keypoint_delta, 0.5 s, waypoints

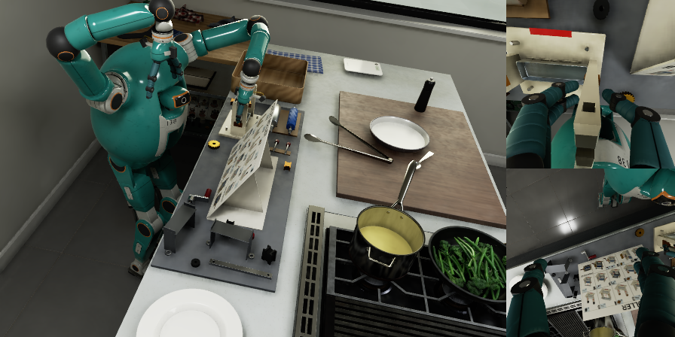R -210 673 1233, 0 100 0, 45 0 89, 126, tips 0 -75 146, 12 74 147, -12 74 147. L 45 963 1546, -11 99 7, -20 4 -98, 34, tips 0 26 145, 12 -25 147, -12 -25 146. Base. Camera 1078, 6 62 78, 99 -10 0

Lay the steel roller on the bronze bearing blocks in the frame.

R500500500 L501391500499501495501500504t500500500i500501500m500500500 B500500500
